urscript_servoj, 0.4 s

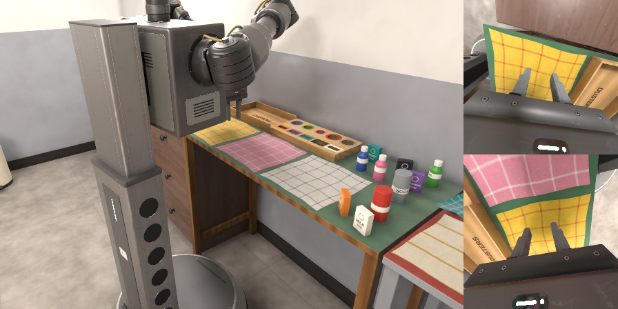R joints 107 -16 -115 95 -59 14 120, 413 85 88, 0 -1 -100, -99 15 0, 40. L joints 110 34 -125 122 -61 2 75, 445 251 89, 0 0 -100, 99 -15 0, 40. Torso joints 706. Base. Camera -485 -829 547, 62 64 -44, 71 -70 -2
servoj([1.8619, -0.2822, -2.0060, 1.6588, -1.0369, 0.2377, 2.0957]) # right
rq_move(162) # right
servoj([1.9186, 0.5850, -2.1904, 2.1315, -1.0682, 0.0338, 1.3093]) # left
rq_move(163) # left
set_torso([0.706])
set_base([0.000, 0.000, 0.0000])

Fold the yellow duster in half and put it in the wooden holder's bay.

servoj([1.7435, -0.3090, -2.0761, 1.6016, -1.0037, 0.1464, 2.0624]) # right
servoj([1.7595, 0.5966, -2.1687, 2.0745, -1.0665, -0.0900, 1.2558]) # left
set_base([0.000, 0.000, -0.0007])
